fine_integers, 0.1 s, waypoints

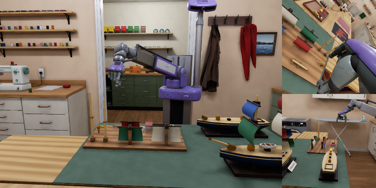R 735 -194 240, 7 -5 -100, 97 25 6, 40, tips 15 9 122, 15 90 122, 6 37 87, -9 32 78, -19 33 71. Base. Camera 1688 287 406, -92 -33 -20, -34 94 0
73516,-19393,23988,18657,24167,96,3951,1514,860,12209,1524,8952,12195,616,3671,8686,-892,3155,7819,-1896,3271,7071,0,0,0

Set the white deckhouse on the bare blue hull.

73305,-17541,22462,16459,25189,297,3734,1467,694,12209,1507,8454,12253,606,3632,8720,-917,3173,7813,-1829,3283,7066,-37,42,1
